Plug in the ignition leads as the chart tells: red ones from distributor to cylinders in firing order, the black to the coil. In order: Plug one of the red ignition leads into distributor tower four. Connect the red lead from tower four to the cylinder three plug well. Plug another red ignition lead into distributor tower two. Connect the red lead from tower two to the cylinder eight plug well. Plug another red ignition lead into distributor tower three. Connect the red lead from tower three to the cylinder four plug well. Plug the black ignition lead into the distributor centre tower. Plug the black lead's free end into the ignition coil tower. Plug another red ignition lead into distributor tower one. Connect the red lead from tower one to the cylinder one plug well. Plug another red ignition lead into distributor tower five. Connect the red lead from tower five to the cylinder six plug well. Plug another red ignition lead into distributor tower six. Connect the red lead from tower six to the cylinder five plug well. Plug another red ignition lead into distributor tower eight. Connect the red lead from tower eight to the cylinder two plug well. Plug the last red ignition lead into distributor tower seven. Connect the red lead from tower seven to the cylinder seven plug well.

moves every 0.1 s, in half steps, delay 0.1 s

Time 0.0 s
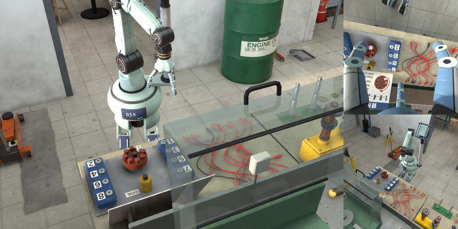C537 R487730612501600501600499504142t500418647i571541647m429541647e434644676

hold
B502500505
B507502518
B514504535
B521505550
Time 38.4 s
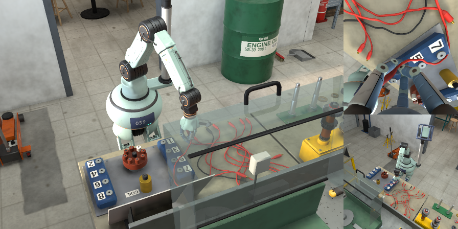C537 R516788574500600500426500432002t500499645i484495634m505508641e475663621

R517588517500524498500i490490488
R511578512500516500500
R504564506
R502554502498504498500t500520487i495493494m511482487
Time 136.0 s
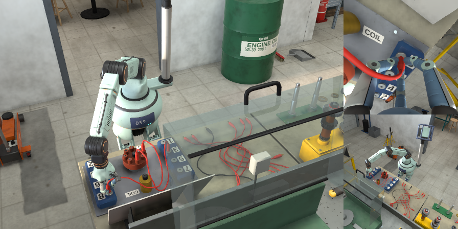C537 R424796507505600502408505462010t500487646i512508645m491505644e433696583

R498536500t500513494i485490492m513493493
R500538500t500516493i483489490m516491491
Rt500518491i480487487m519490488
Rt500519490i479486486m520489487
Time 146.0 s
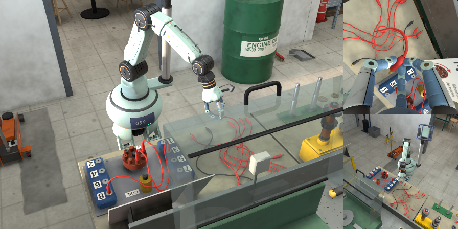C537 R550743566533591476440500420009t500482646i509507644m494506642e469654635

R525376469483478473500t501529482m502485495
R517372477485476471500
R511372479485474469500t501529482i484476482m501484496
R511372479487474469500
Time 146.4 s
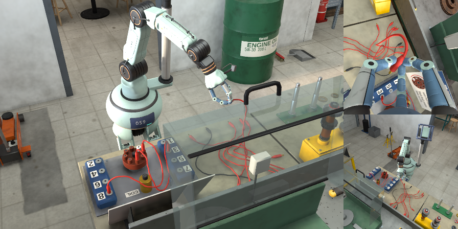C537 R556715559554580472454500411009t500482646i509507644m494506642e463651638

R513374479489474468500
R513376481488474467500t501529481m500484495
R513372479490474464500
R513374479492474466500
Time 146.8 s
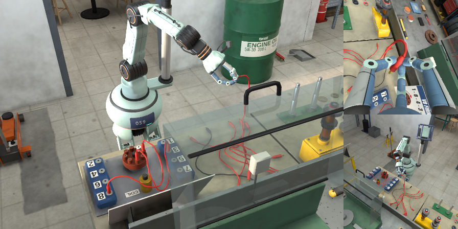C537 R559686555576562478473500404009t500481646i509506644m494506642e460650638

R513386481495476468500
R513400483497478470500
R509420486499482476500
R506448490499488484500t501530481m499484496
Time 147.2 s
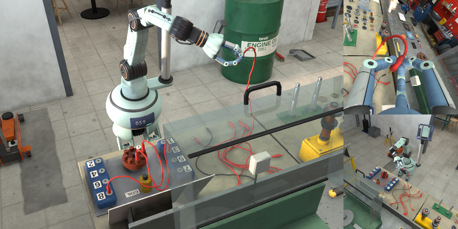C537 R562660551591541491491499400009t500481646i509506644m494505642e462654629

R504474494
R502492500502498496500
R502500500t501530480
Rt501530480
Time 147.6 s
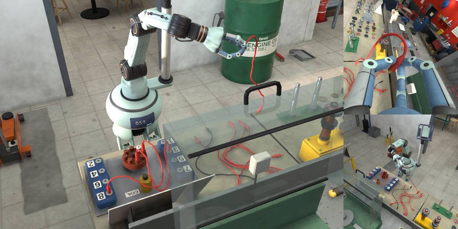C537 R563652550594535497496500400009t500481646i509506644m493505642e464657624

Rt501530480
Rt501530481i484477483
Rt501531481
Rt501531481
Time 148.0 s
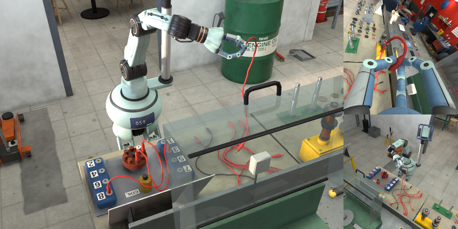C537 R563652550594534497497500400009t500481646i509506644m493505642e464657624

Rt501531481m499485497
Rt501531480
Rt501531480
Rt501531480
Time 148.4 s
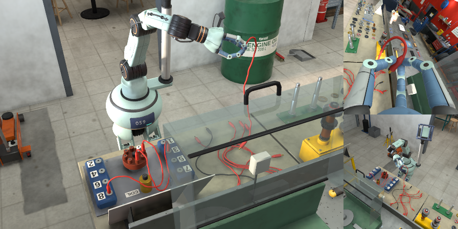C537 R563652550594534497496500400010t500481646i509506644m493505643e464657624

Rt501531480
Rt501531480
Rt501531480
Rt501531480
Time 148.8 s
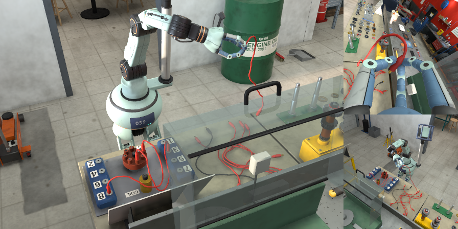C537 R563652550594534497496500400010t500481646i509506644m493505643e464657624

Rt501531480
Rt501531480
Rt501531480
Rt501531480m499484496
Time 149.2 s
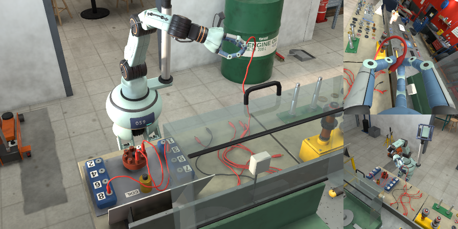C537 R563652550594534497496500400010t500481646i509506644m493505643e464657624

Rt501531480
Rt501531480
Rt501531480
Rt501531480
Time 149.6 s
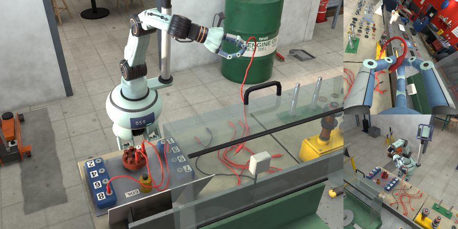C537 R563652550594534497496500400009t500481646i509506644m493505643e464657624

Rt501531480
Rt501531480
Rt501531480
Rt501531480
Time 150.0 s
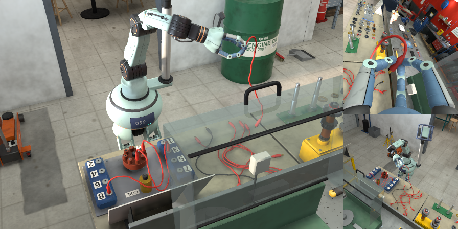C537 R563652550594534497496500400009t500481646i509506644m493505643e464657624

Rt501531480
Rt501531480
Rt501531480
Rt501531480
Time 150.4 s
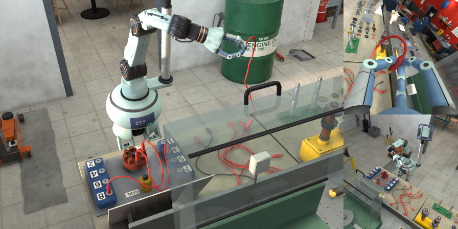C537 R563652550594534497496500400009t500481646i509506644m493505643e464657624

Rt501531480
Rt501531480
Rt501531480
Rt501531480
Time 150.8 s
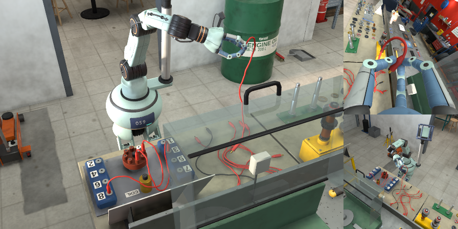C537 R563652550594534497496500400009t500481646i509506644m493505643e464657624

Rt501531480i485477483
Rt501531480
Rt501531480
Rt501531480
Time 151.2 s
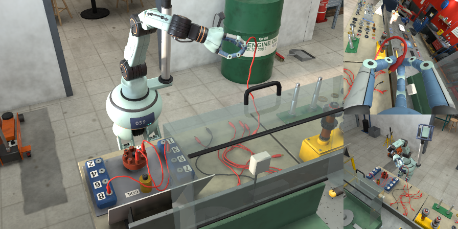C537 R563652550594534497496500400010t500481646i509506644m493505643e464657624

Rt501531480
Rt501531480
Rt501531480
Rt501531480
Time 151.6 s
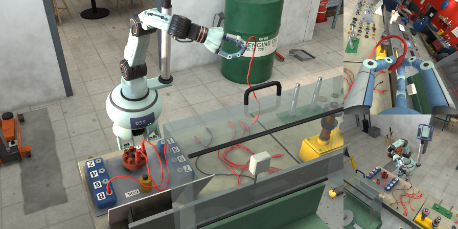C537 R563652550594534497496500400010t500481646i509506644m493505643e464657624

Rt501531480
Rt501531480
Rt501531480
Rt501531480
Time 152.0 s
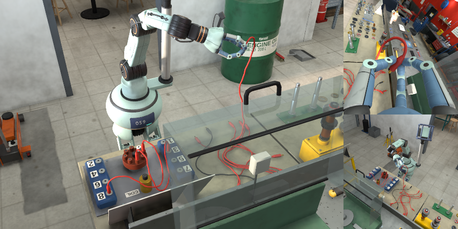C537 R563652550594534497496500400010t500481646i509506644m493505643e464657624

Rt501531480
Rt501531480
Rt501531480
Rt501531480
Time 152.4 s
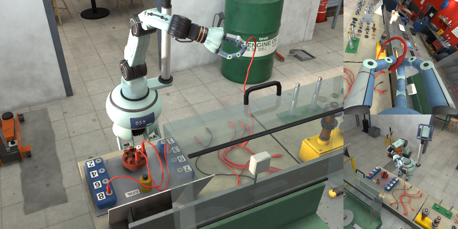C537 R563652550594534497496500400010t500481646i509506644m493505643e464657624

Rt501531480
Rt501531480
Rt501531480
Rt501531480
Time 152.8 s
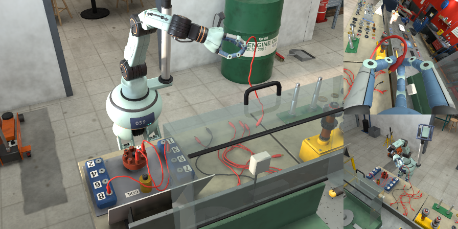C537 R563652550594534497496500400010t500481646i509506644m493505643e464657624

Rt501531480
Rt501531480
Rt501531480
Rt501531480
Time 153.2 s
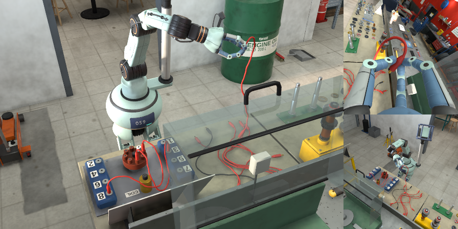C537 R563652550594534497496500400010t500481646i509506644m493505643e464657624

Rt501531480
Rt501531480
Rt501531480
Rt501531480
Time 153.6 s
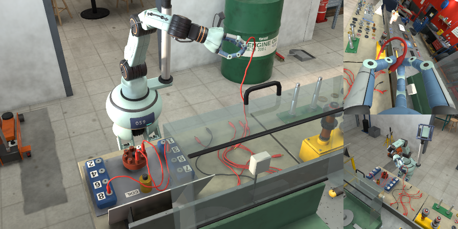C537 R563652550594534497496500400010t500481646i509506644m493505643e464657624

Rt501531480
Rt501531480
R492504504500498500500t501531480
R470512509500494500500t501531480
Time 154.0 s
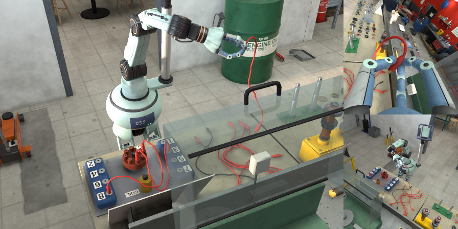C537 R563652550594534497496500400010t500481646i509506644m493505643e464657624

R445526517500488502500t501531480
R423546526500482504500t501531480
R413568530500480506500t501531480
R421584528500480506500t501531480
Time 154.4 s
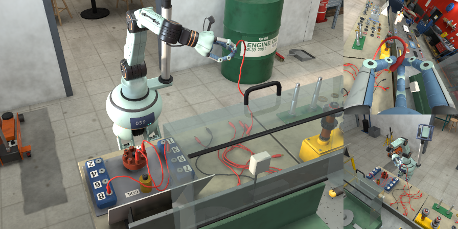C537 R552658554593535504505500400010t500481646i509506644m493505643e459654628

R435598523500480506500t501531480
R451610514500480506500t501531480
R464616510500482504500t501531480
R470622507500484504500t501531480
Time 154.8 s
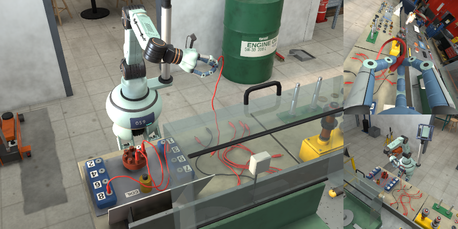C537 R538679559591538517519499402009t500481646i509506644m493505643e454652631

R470620505500484504500t501531480
R460614502500484506500t501531480
R446608501500482506500t501531480
R432598497498480506500t501531480
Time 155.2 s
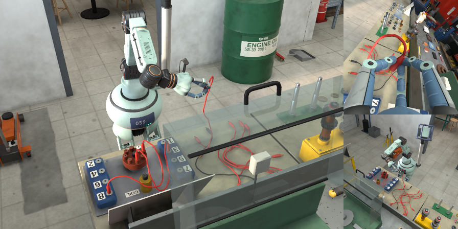C537 R530705560587540527530500405009t500481646i509506644m493505643e454655624

R420588496498480506500t501531480
R410576492498480506500t501531480
R402570493498478506500t501531480
R399564491498476506500t501531480
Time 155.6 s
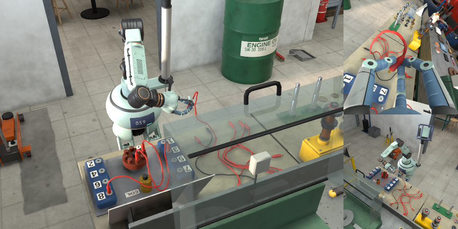C537 R513725560581544539544500410009t500481646i509506644m493505643e452661613

R397562491498478506500t501531480
R397564491498478504500t501531480
R400568493498478504500t501531480
R404572492500480502500t501531480
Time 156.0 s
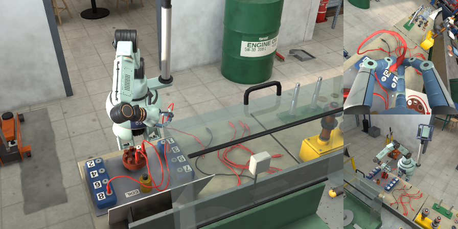C537 R490740558572547551558499419009t500481646i509506644m493505643e445670602

R410578494502484498500t501531480
R416590498508490494500t501531480
R428598499512494489500t501531480
R448598500511498487500t501531480
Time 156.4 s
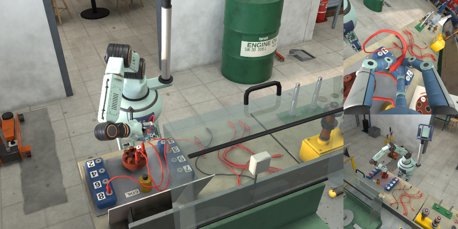C537 R469757557567544560567500426009t500481646i509506644m493505643e437682591

R468588501512500489500t501531480
R486570503510500492500t501531480
R494550502506500494500t500527485i476485480m520487482
R494526502
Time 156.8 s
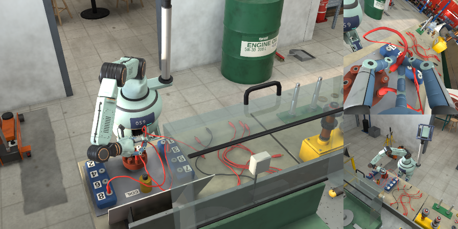C537 R462775557570532564568499427009t500481646i509506644m494506643e431699582

hold
hold
hold
hold
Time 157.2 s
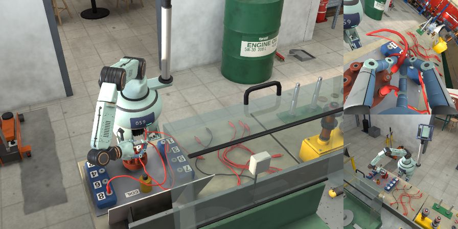C537 R461778557570532564568498427009t500483645i510508644m498508641e431702581

R498508500
R496514498t500522488i479485483m511486489
R496518498t500520490i481486486m508488491
R496520498t500518491i483488488m506489493
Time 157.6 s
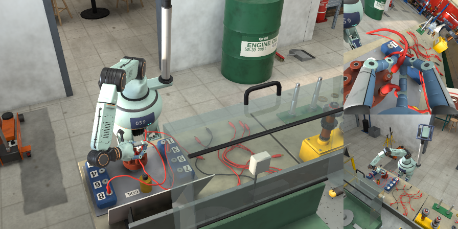C537 R461780557570532564568499427009t500483645i510508644m498508641e430703581

R498520500t500517493i485488490m505490495
R502518500t500516493i486489491m504490496
R504514500i487489491m504491496
R502510500
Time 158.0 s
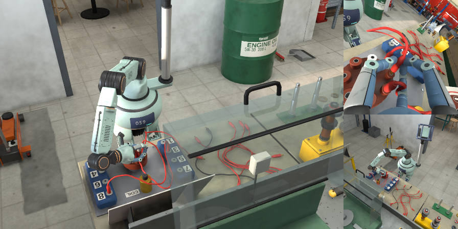C537 R461784557570531564568499427010t500483647i510509645m497508641e430706579

R498506498t500515493i487489492
R492504494m504491496
R488502493m503491496
R488504491
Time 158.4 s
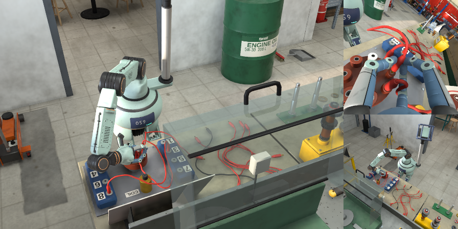C537 R460785556570531564568499427010t500483647i511509645m498508642e430707579

R487504489
R488504491
R492508492
R498510496
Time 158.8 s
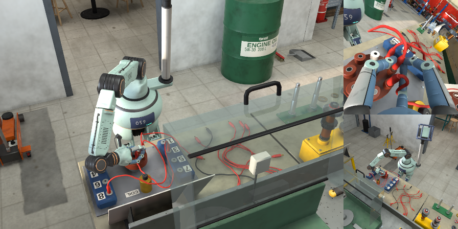C537 R458785555570530564568499427010t500482647i511508645m499508641e428709578

R500510500
R502510500
R504508500
R504506502
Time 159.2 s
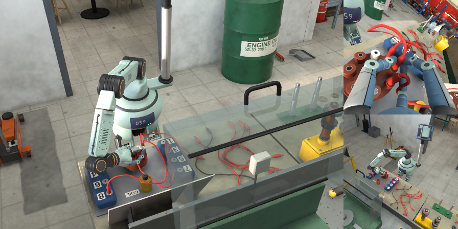C537 R458786555570531564568499427010t500482647i511508645m499508641e428710578

R502506502
R502506500
hold
R500506498
hold
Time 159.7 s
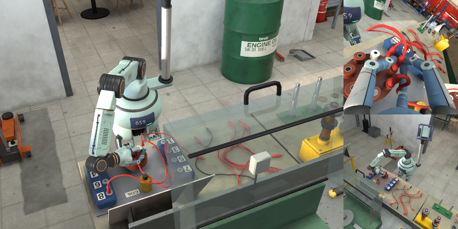C537 R459786555570531564568499427011t500482647i511508645m499508641e428710578

hold
hold
Rm502491497
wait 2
Rt500514494i488492493m501495498
R500504498500500502500t500506497i496496497m494500502
Rt500497499i506502500m485505504
Rt500494500i509503501m482507505
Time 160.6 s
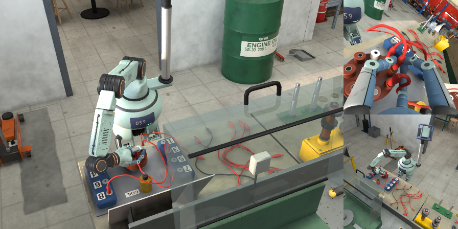C537 R458786555570531565568499427011t500482647i512509646m499509641e428710578

R502504500496502506500t500493500i509504501m479503505
R502500500494502508500t500495500i507503501m481500504
R502498500489500513500t500498500i503501501m482498503
R502498500485500519500i501500500m485499502
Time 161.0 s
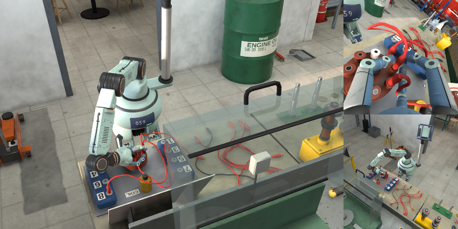C537 R458787555569535563568499426030t500476647i521512646m484513646e429707579

R502494502481500523500t500501500i499500500
R502494502477500527500
R502494502475500527500i499500500m495499500
R502494502475502527500m498499500
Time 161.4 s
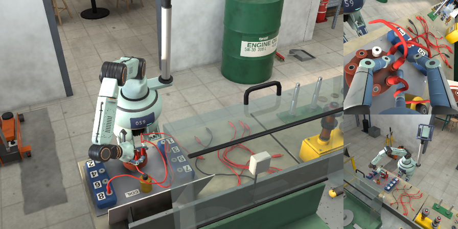C537 R459787556562555557568500427037t500476647i521512647m472513648e432695584

R502494502475502527500m501498499
R502494504475500529500m504498499
R502494504475500529500m505498499
R502494504473500527500m506498499
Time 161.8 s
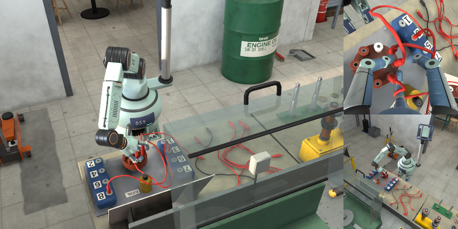C537 R459786556548576544568500426037t500476647i521512647m471513647e438681592

R504496504473500527500m507498499
R504496506475500527500m507497499
R504496506475500529500m507497499
R504496506473502529500m507497499
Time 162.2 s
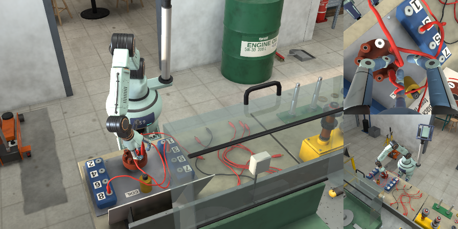C537 R459786556531591528568500427035t500476647i521512647m475513647e444670602

R504498506475502527500m507496499
R504498506477500525500
R504498506479500521500
R504498506481502519500m505495498
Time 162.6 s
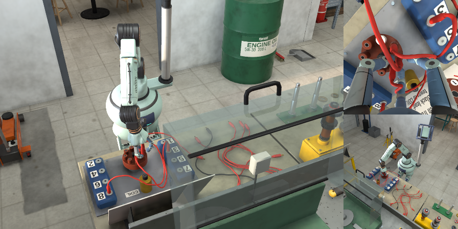C537 R459787556512599511568500426033t500476647i521512647m479514647e449663610

R502498506487502515500
R502500506490500510500
Ri501500500m504495498
hold
